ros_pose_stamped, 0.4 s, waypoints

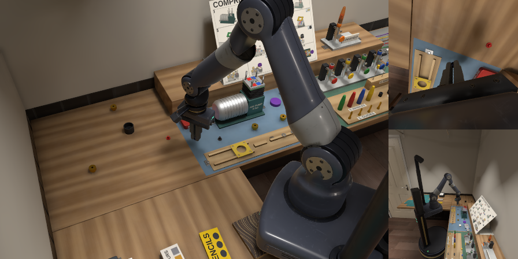R 468 -97 65, 0 0 -100, 100 -4 0, 6. Base. Camera 79 685 964, 32 -63 -71, -89 -46 1
pose: {position: {x: 0.4679, y: -0.0966, z: 0.0650}, orientation: {x: 0.721, y: 0.693, z: 0.000, w: 0.002}}
gripper: {position: 0.0061}
base: {forward: 0.0000, left: 0.0000, turn_left: 0.000}

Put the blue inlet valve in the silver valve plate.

pose: {position: {x: 0.4269, y: -0.2149, z: 0.1503}, orientation: {x: 0.812, y: 0.584, z: 0.001, w: 0.003}}
gripper: {position: 0.0037}
base: {forward: -0.0001, left: -0.0001, turn_left: 0.000}
